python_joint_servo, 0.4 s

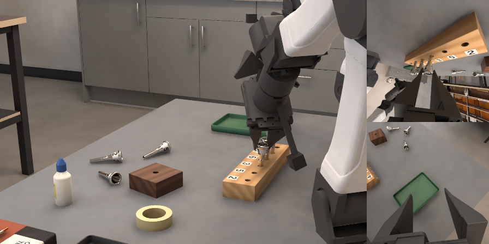R joints -43 -10 134 52 47 89, 324 -346 108, 50 46 -73, 73 -68 7, 75. L joints 59 -13 137 12 86 -5, 227 4 72, 30 -64 -71, 91 42 1, 24. Camera 61 1020 444, 28 -91 -30, -96 -29 -2
right.servo_j([-0.757, -0.166, 2.335, 0.905, 0.822, 1.559])
right.gripper.move(0.075)
left.servo_j([1.031, -0.224, 2.382, 0.201, 1.499, -0.082])
left.gripper.move(0.024)

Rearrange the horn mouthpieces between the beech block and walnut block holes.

left.servo_j([1.031, -0.270, 2.383, 0.214, 1.499, -0.082])
left.gripper.move(0.014)
